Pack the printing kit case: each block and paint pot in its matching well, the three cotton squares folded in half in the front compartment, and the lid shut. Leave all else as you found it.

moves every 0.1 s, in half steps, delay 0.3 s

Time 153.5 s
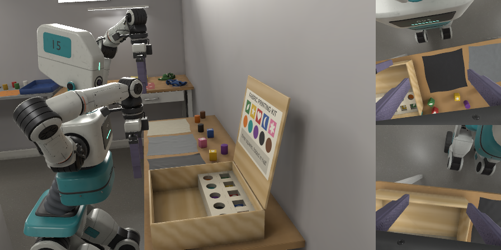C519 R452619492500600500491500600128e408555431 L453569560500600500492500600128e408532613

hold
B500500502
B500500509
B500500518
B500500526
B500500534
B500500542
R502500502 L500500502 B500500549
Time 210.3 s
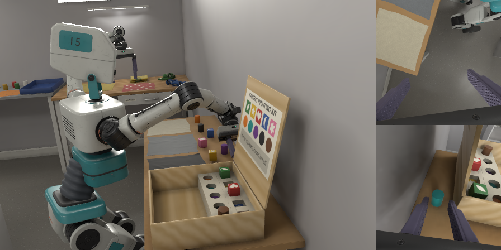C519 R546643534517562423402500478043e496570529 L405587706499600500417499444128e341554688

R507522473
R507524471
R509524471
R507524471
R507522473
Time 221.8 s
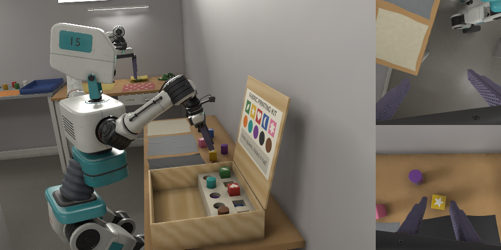C519 R519648586534594498495500400050e489562516 L405587706500600500417500444128e341554688

R502514498e504506502
Re500502500
R500500500
R500500500500500500494
hold
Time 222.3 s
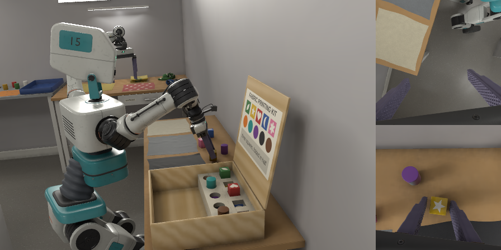C519 R520655586534594498495500400050e491564517 L405587706500600500417500444128e341554688

hold
hold
R500500500500500500494
hold
R500500500500500500494
hold
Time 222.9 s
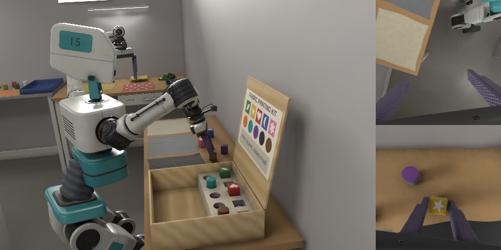C519 R520655586534594498495500400044e491564517 L405587706499600500417499444128e341554688

R500500500500500500494
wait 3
R500488500
R500474498
R500460496
R501448492
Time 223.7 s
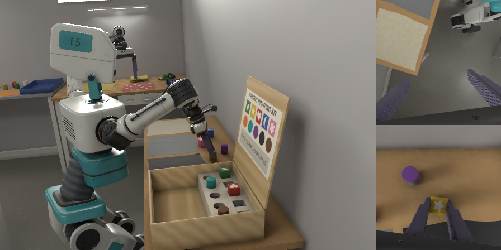C519 R520655586534594498495500400033e491564517 L405587706499600500417499444128e341554688

R502440478498498500500
R504436464498496500500e483500452
R505440446500496500500
R505448432500496500500
R505456426498496500500
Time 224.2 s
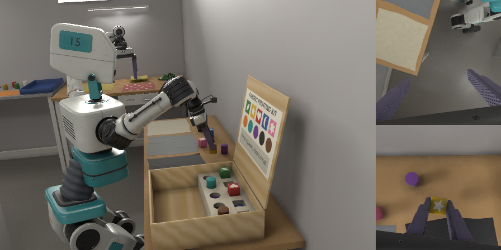C519 R521641582535594498496500400033e486562509 L405587706499600500417499444128e341554688

R508462422498496500500
R508468420
R506472418498498500500
R508478416498496500500
R509484412498496502500e486578444
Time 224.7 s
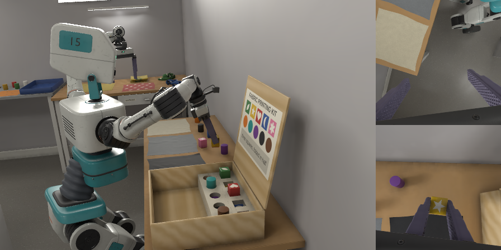C519 R522628563535594501500501400033e479570488 L405587706500600500417499444128e341554688

R509488412498496500500
R509492412498496500500
R509496412496496500500
R510498417496496500500
R508498442498498500500
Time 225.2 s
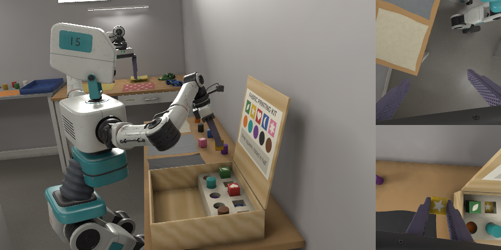C519 R524623540534594503505501400033e475593473 L405587706499600500417499444128e341554688

R503500468e494518495 Le500500500
R502498480498500500500e491500493 Le500500500
R502500480e491502493
R504498478e489502493 Le500498498
R504498482e491502493
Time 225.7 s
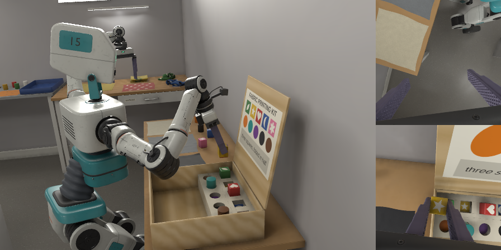C519 R526623525534594503508500400033e473605471 L405587706500600500417500444128e341554688

R502500484e494504495
R502498484498498500500e493504493
R502500482e491502493 Le498498500
R502500482e491504493
R503502468500498500500e483512488
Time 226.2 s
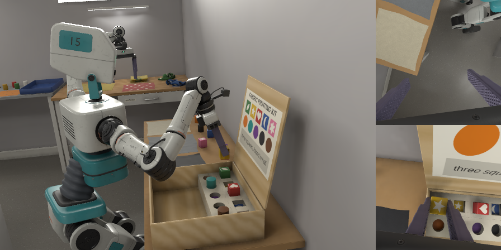C519 R526623520534594503508500400033e471606469 L405587706499600500417499444128e341554688

R508506441e472520481
R509520431502498500500e460530478
R508538442500498500500e465538484
R505548466
R501552488
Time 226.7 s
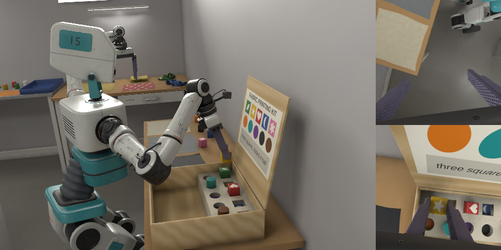C519 R527623511534594503510500401033e466609466 L405587706500600500417500444128e341554688

R500544498500498500500
R500532500
R500518500
R500506500
hold
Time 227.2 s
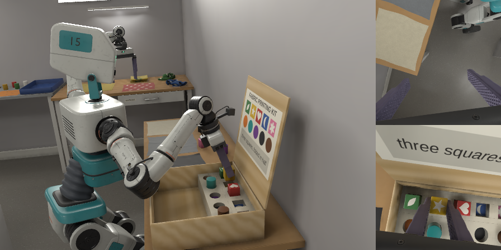C519 R529635503534594504512500401033e458617463 L405587706499600500417499444128e341554688

hold
R500502500
hold
R500506500
R500508500
R498510500
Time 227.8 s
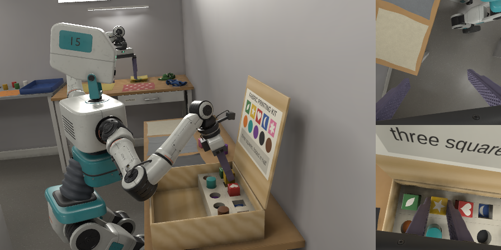C519 R529638502534594504512500401033e457618463 L405587706499600500417499444128e341554688

R498512500
R500512500
R500510500
R500510500
R500510500
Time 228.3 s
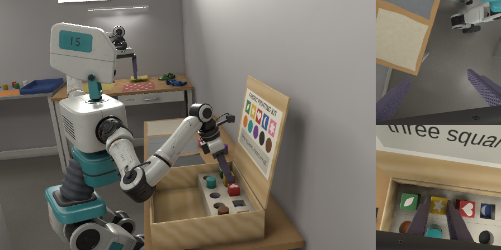C519 R528641502534594504512500401033e455619462 L405587706499600500417499444128e341554688

R500508500
R500504500
hold
hold
R500500500500500500510
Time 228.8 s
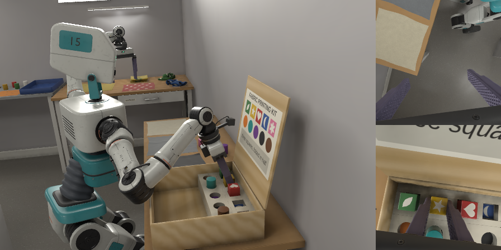C519 R528643502534594504512500401033e454620462 L405587706499600500417499444128e341554688

R500500500500500500507
hold
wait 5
R500496500e496494498 L500496500
R500484500e498478498 L500482500e500486502
R500466500e500464500 L500466500e502470502
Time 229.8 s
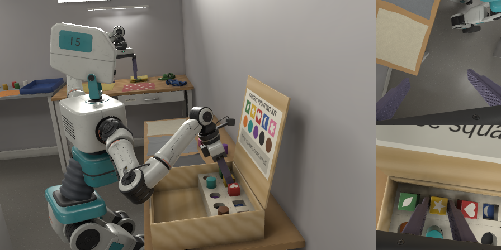C519 R528643502534594504512500401040e454620462 L405587706499600500417499444128e341554688

R500454500e502458500 L500456500e502458500
R500448500e504456500 L500448500e504454496
R500454500e504458500 L500454500e502458498
R500460500e502460500 L500460500e500462500
R500466500e498462500 L500466500e498464502
